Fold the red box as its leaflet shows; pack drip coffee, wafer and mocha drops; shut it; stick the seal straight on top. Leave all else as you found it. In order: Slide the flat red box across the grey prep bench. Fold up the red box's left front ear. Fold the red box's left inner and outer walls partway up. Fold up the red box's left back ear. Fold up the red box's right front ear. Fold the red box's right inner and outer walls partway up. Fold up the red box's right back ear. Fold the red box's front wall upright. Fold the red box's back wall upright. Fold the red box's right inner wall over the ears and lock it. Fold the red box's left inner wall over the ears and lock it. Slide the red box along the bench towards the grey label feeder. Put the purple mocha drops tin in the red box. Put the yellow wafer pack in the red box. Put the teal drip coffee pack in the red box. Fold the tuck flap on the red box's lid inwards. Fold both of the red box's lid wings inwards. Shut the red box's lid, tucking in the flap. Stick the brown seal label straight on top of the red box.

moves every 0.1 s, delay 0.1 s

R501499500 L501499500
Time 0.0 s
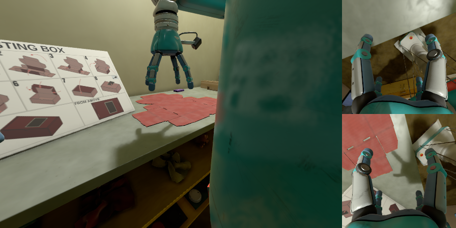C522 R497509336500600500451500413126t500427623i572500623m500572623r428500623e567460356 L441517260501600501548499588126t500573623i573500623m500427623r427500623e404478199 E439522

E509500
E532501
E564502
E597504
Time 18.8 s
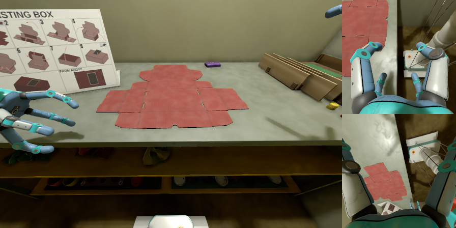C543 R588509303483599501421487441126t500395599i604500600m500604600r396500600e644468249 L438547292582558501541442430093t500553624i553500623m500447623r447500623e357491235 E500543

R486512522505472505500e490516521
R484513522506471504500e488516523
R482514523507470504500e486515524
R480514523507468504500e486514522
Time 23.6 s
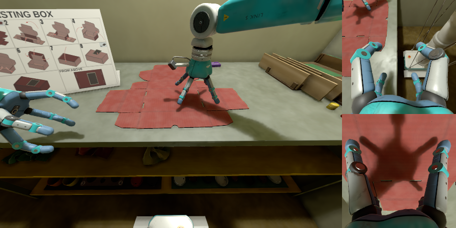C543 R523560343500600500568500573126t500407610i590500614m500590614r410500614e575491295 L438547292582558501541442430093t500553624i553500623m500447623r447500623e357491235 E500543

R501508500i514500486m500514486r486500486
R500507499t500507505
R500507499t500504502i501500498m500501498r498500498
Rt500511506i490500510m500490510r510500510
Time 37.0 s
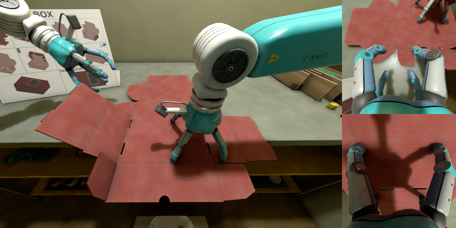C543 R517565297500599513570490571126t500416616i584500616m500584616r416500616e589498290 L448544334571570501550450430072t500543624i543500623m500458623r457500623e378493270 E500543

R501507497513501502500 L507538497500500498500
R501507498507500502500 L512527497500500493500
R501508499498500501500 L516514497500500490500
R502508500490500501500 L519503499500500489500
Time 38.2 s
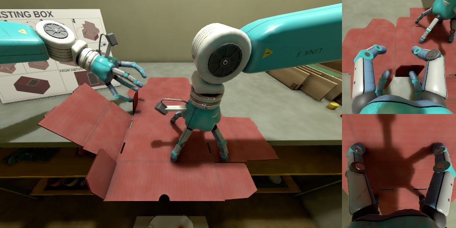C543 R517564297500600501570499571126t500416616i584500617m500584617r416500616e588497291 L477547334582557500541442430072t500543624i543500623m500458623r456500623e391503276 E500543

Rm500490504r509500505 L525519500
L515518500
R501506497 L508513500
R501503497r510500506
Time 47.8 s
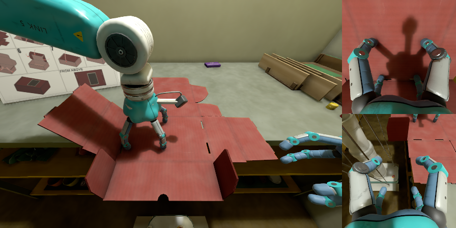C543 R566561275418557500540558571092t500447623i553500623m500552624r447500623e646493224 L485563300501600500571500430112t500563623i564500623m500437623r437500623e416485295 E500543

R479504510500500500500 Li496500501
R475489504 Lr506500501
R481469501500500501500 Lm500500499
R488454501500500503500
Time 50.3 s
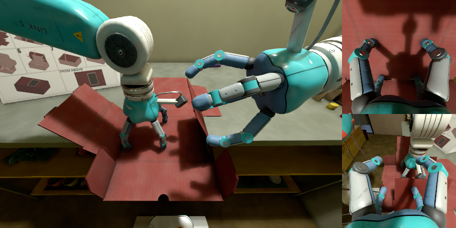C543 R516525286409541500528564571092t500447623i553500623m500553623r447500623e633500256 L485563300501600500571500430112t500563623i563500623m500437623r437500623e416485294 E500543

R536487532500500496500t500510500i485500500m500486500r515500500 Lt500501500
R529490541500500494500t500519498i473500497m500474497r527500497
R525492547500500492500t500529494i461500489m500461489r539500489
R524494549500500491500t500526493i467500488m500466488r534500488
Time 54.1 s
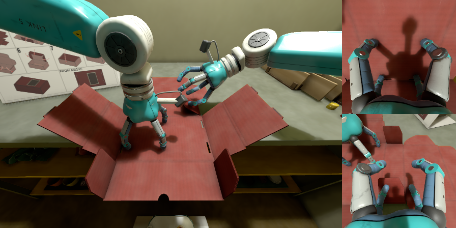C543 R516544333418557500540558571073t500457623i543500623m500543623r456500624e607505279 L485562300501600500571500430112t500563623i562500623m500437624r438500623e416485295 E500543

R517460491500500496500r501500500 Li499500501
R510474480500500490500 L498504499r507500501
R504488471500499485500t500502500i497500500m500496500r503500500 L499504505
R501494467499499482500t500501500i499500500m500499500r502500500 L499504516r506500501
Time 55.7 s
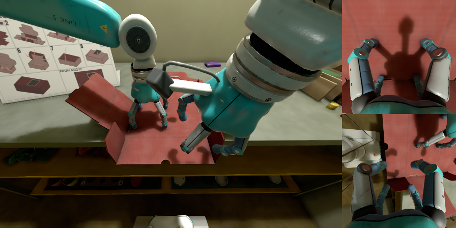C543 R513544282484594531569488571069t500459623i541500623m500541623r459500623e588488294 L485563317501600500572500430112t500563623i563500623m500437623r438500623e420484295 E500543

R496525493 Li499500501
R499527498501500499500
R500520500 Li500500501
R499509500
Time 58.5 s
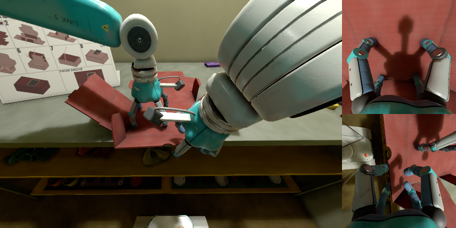C543 R512554292483593532569488571025t500475619i513500614m500514614r481500618e590490293 L485563317500600500572500431112t500563623i565500623m500437623r439500623e420484295 E500543

R500493512489499505500t500515495i487500496m500487496r519500493 Li498500501
R500495512489499505500t500511498i491500499m500490499
R500496512488499505500t500508499i491500498m500490497r515500495 L498507497
R499498511488499504500m500488494r515500493 Li497500501r499500500
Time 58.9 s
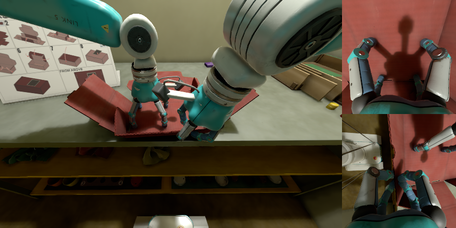C543 R512552296476596516568505573011t500484619i505500614m500507615r488500618e596487292 L485563317500600500572500431112t500563623i566500623m500437623r436500624e420484296 E500543

R499499509488500504500t500509496i491500495m500487492 Lt500500501i496500501
R500501508489500504500m500487491 Li495500501r501500500
R500502508490500503500m500486491
R501503506491501501500r514500493 Li494500501
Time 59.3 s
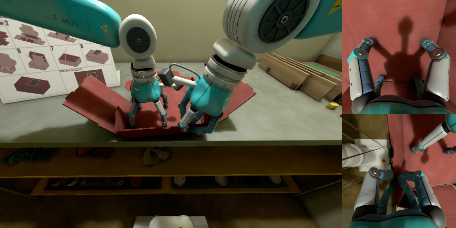C543 R512551298471596500566520572011t500484619i505500614m500507614r488500618e598486292 L485563317501600500572499431112t500563623i565500623m500437623r436500623e420484295 E500543

R502504505492501500500m500486490r513500493 Lr502500500
R502505505492501500500 Li494500501m500500501
R503505505492501500500m500485489
R504505504492501499500r512500494 Lr503500501
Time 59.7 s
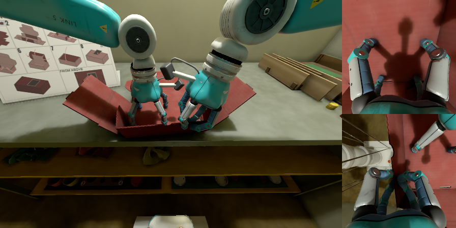C543 R512551299470595490567528569011t500483620i504500614m500507614r488500618e598486292 L485563317501600500572499431112t500562623i562500623m500437623r436500623e420484296 E500543

R505506504493501499500t500515492i488500494m500486494r520500487 Lt500501500
R504506503495501499500
Lm500501501
Li498500501
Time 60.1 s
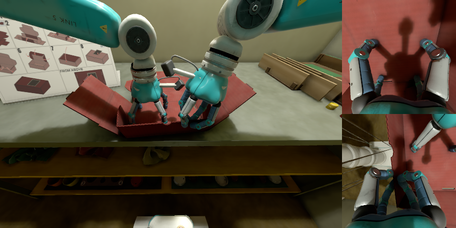C543 R512551300471594485567532568011t500483620i504500614m500507615r488500618e597486292 L485563317501600501572500431112t500562623i561500623m500437623r436500623e420484296 E500543

Lr504500502
L498505498t500505500i502500501m500498501r500500502
L498497498t500506499m500497500
L499486499i503500501m500497500r498500501
L500471503t500501500i502500500r498500500
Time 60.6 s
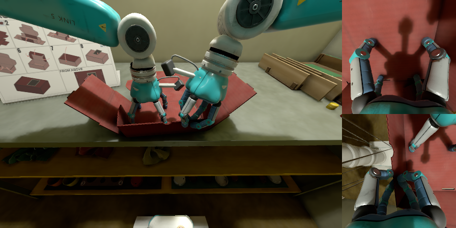C543 R513551300471595485567531567011t500483621i505500614m500507615r488500619e597486292 L484560316500600500572500431119t500567623i564500624m500434624r436500624e419482295 E500543

R502505498 L500461506498500500500t500493500i498500499m500503499r501500499
L498460513492500502500t500485501i491500499m500510500r508500499
L497463521486500504500i490500499m500511499r509500499
L496468524484500504500t500491500i490500500m500511500r509500499
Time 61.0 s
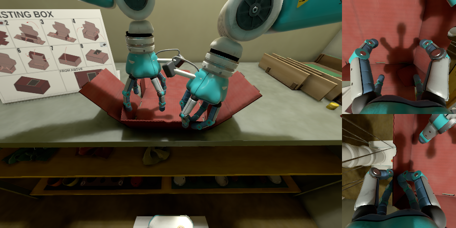C543 R513551300471595485567531567012t500482621i505500614m500507615r487500620e598486292 L484544322498599489572494431101t500556624i558500623m500442623r442500624e421474297 E500543

L494473524485500503500t500496500i489500500m500511500r510500500
L489484524490500502500t500497500i488500500m500512500r511500500
L485494525t500496500i489500500m500512500r512500500
L482501526499500500500t500494500i488500500m500512500r511500500
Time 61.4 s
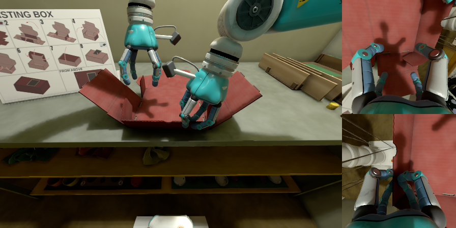C543 R513551300471595485567531567012t500482621i505500614m500507615r487500620e597486292 L479537332495596474572486432083t500551624i546500623m500454623r453500623e429472298 E500543

L481504526t500492500i488500500m500512500r512500500
L481505525t500492500i488500500m500512500r512500500
Rr522500485 L482504523t500492500i493500500m500507500r511500500
L489502514t500488500i494500500m500505500r506500500
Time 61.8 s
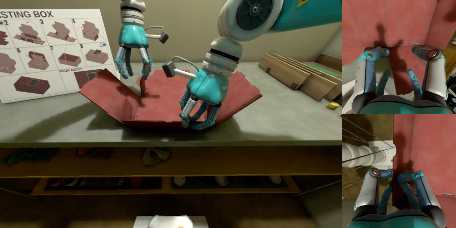C543 R513551300471595485567531567012t500482621i505500614m500507615r487500620e597486292 L471539343495596473572485433061t500542624i533500623m500467623r466500624e434474298 E500543

L496500505t500488500i496500500m500504500r505500500
Lt500496499i492500498m500508498r508500498
Lt500488495i479500492m500521492r521500492
Lt500495499i495500499m500505499r506500499
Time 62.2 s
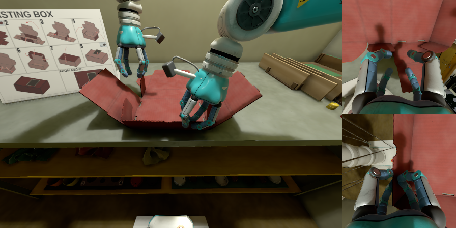C543 R513551300471595485567531567012t500482621i505500614m500507615r487500620e597486292 L470540344495596474572485432042t500531622i524500622m500475621r476500622e435475298 E500543

Lt500488497i489500496m500511496r511500496
L505499504504501502500t500503502i511500504m500489504r489500504
L512501511511503504500
L515505514514504505500t500500502i502500503m500498503r498500503
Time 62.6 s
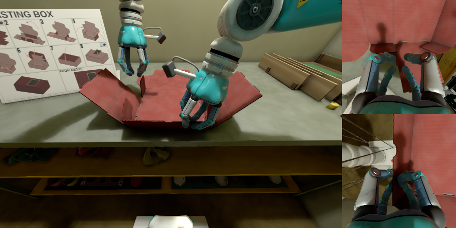C543 R513551300471595485567531567012t500482621i505500614m500507615r487500620e598486292 L472540347492598481571492430037t500527622i524500622m500476622r476500622e437474298 E500543

L511511511512503505500t500497501i498500501m500502501r503500501
Rt500517490i489500494 L506516506507502503500r505500500
L501518502502501501500t500495500i495500500m500505500r505500500
L498517500499500500500t500495500i495500500m500505500r505500500
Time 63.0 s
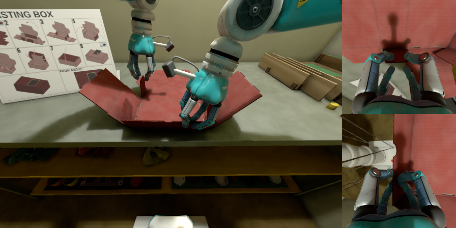C543 R513551300471595485567531567011t500482621i505500614m500507615r487500620e597486292 L475547350486599492569504428032t500523623i522500623m500478623r479500623e441477297 E500543

L498512499497499500500t500495500i495500500r505500500
L499508499496500500500t500495500i495500500m500505500r505500500
L499507499496500500500t500495500i495500500m500505500r505500500
L499505499t500495500i495500500m500505500r505500500
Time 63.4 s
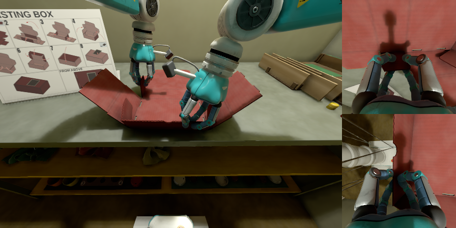C543 R513551300471595485567531567011t500482621i505500614m500507615r487500620e597486292 L474552350487598487569500428020t500517623i516500623m500483623r484500623e447481295 E500543

L500502500499500500500t500495500i495500500m500505500r506500500
Lt500495500i495500500m500505500r506500500
Lt500495500i495500500m500505500r506500500
Ri489499495m500487494r523499484 Lt500495500i494500500m500505500r506500500
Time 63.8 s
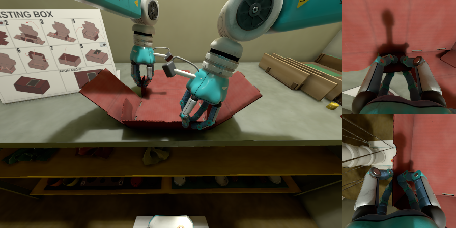C543 R513551300471595485567531567011t500482621i505500614m500507615r487500620e597486292 L474552350487598486569499428009t500511623i511500624m500489623r490500624e450482294 E500543

Lt500495500i494500500m500506500r502500499
Lt500499499i498500499m500503499r503500498
L500499499502499500500t500496497i493500496m500506496r509500495
L499499496505499499500t500493495i488500492m500511493r514500492
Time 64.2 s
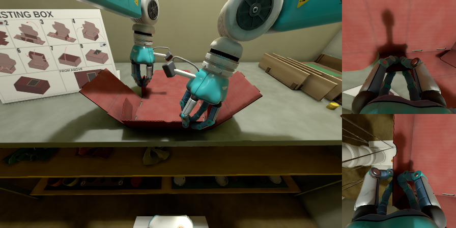C543 R513551300471595485567531567011t500482621i505500614m500507615r488500620e597486292 L474552350487598487570500428006t500510623i510500624m500491624r491500624e448481295 E500543

L498498494507500498500t500490495i485500491m500514492r516500491
L498497492508500498500
R501504498498500501500 L499496491509500498500
L499497489513500497500
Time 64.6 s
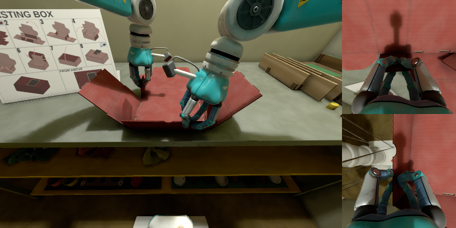C543 R513551300471595485567531567012t500482621i505500614m500507615r488500620e598486292 L473552348489599499570507429003t500508623i509500623m500492623r492500623e431477297 E500543

L498497487516500497500t500492495
R500504501 L498498485518501496500
R500503503 L499499484519501496500
R500503505 L500500484518501496500
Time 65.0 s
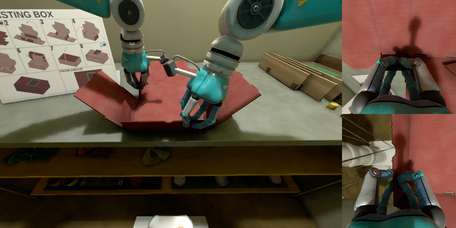C543 R513551301471594484567532567010t500483621i505500614m500507615r488500619e598486292 L472551343494596526571523433004t500508623i508500623m500491623r492500623e416473297 E500543

R500504505 L501501486518502497500
R499504505 L501503486518502497500
R499505505t500514492i488500493m500486493r520500487 L501506484518502497500
R499505506 L501509483515502498500
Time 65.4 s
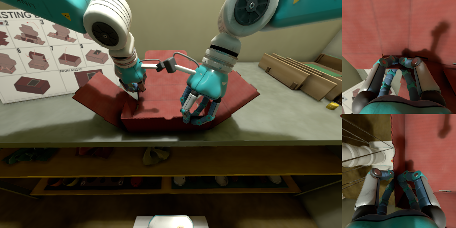C543 R513550303471594484567532567008t500485620i505500615m500507615r489500619e597486292 L471551339498586552571538440004t500509623i509500623m500491623r492500623e409473295 E500543

R499505506 L501513482512501498500
R499505505 L501517482508500498500m500513492r513500493
R499505505 L501521483504500499500r515500492
R500505505 L501523487
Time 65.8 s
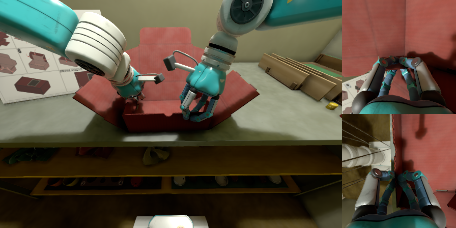C543 R513550306471594484567532567007t500487619i505500616m500506616r489500619e596486293 L472553333499576565572545447005t500510623i508500623m500491623r493500623e408479294 E500543

R500505506 L500524492497501500500
Rt500511493i486500491m500486491 L500519496
L500515497497501500500
L500516498
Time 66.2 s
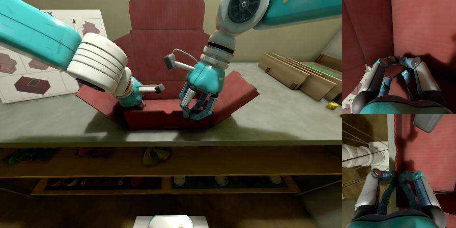C543 R513550307470594484567533567006t500487619i505500616m500506616r489500619e596486293 L472558331500578563572544446005t500510623i508500622m500491623r493500623e408482294 E500543

Ri486500490 L499517499
L499518499
Rt500510494 L499518499
L499518499
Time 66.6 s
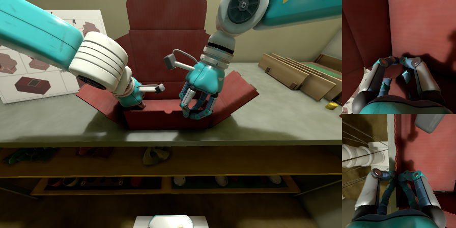C543 R513550307470594484567532567006t500487619i505500616m500506616r489500619e596486293 L472559331500580560572542444005t500510623i508500622m500491622r494500623e408481294 E500543

hold
hold
Ri485501490 L499517500
hold
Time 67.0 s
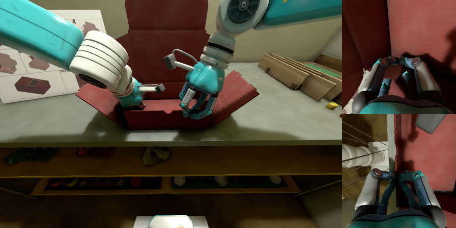C543 R513550307470594484567532566006t500487619i505500616m500506616r489500619e596486293 L472559330500581559572541444006t500510623i508500622m500491623r494500623e408481294 E500543

R500505500t500509494i488500493m500488492r518500489 Lt500489494i486500492m500515492r515500491
R500502500t500507495i491500495m500491494r515500491 L499515500i485500491m500516491r516500490
R500500500t500505497i494500497m500494496r510500494 L499514500m500517491
R500499500t500502499i498500499m500498499r504500498
Rt500499500i501500500m500501500r499500500
Rt500498500i502500500m500501500r498500500
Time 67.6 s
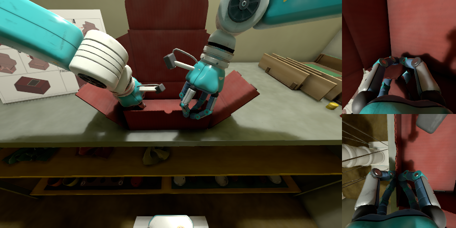C543 R513550307471594484567532566008t500487619i506500617m500507617r489500619e596485293 L472559330500581559572541444005t500510623i507500622m500491623r494500623e408481294 E500543

Rt500497500i503500500m500502500r497500500
Rt500497500m500502500r497500500
hold
Rt500501500r498500500
R500496501t500497501i506500501m500506501r494500501
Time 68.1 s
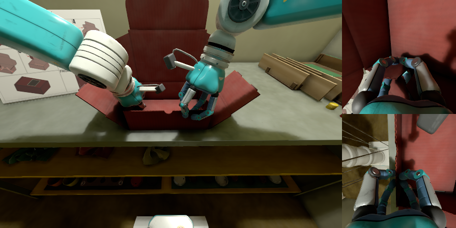C543 R513550307471594483567533567014t500483619i509500617m500510617r485500619e596485293 L472559330500581559572541444005t500510623i507500622m500491623r494500623e408481294 E500543

R500480500t500488503i517500505m500517504r484500503e501486503
R501464500501500500500t500486503i519500505m500519505
R508461503504500504500t500488503i517500505m500516505r488500503 L498514500504500500500
R517466506506500509500i511500503m500510503r493500502
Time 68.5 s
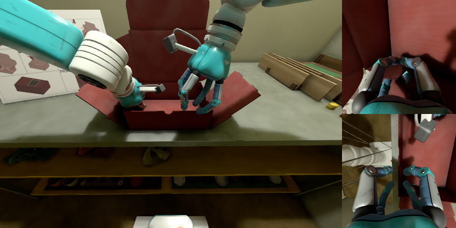C543 R514538307468594486566532568043t500471622i526500622m500527622r471500622e600478293 L472559330501581559572541444005t500509623i507500622m500491623r493500623e409481294 E500543

R524470510509500513500t500497500m500506501
R528473513510500515500t500497500i505500500m500505500r496500500
R535480517507500515500t500497500i504500500r497500500
R541486520504500514500t500496500i505500500m500504500r496500500
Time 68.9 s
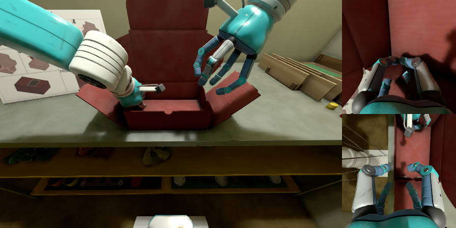C543 R526526312449586498559537572053t500467623i533500623m500533623r467500623e619475283 L472559330501581559572541444005t500509623i507500622m500491623r493500623e408481294 E500543

R546491522501500514500m500504500
R549494524500500514500t500496500i504500500m500504500r496500500
R550495524500500514500t500497500i503500500m500504500r496500500
R547497521500500514500t500497500i503500500
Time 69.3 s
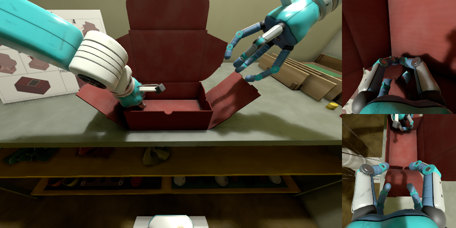C543 R547523322432573498550548572062t500463623i537500623m500537623r463500623e631478269 L472559330501581559572541444005t500509623i507500622m500491623r494500623e408481294 E500543

R539503516500500515500
R530510511499500517500
R523516506499500518500
R519519503500500518500
